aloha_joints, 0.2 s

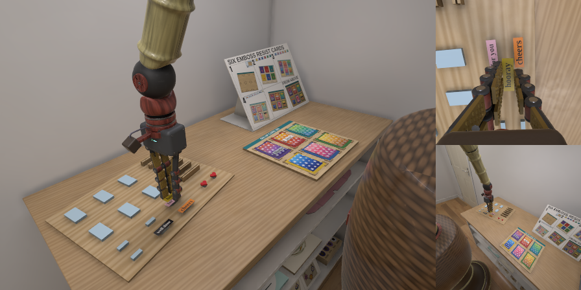R joints -15 29 48 78 1 25 97, 570 146 75, 1 1 -100, -99 -12 -1, 16. Torso joints 410. Base. Camera 119 435 489, 61 -62 -49, -73 -68 -5
[-0.259, 0.500, 0.830, 1.365, 0.023, 0.431, 1.690, 0.12, 0.410, 0.000, 0.000, 0.000]

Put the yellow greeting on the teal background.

[-0.167, 0.481, 0.843, 1.393, -0.003, 0.417, 1.640, 0.09, 0.410, 0.000, 0.000, 0.000]
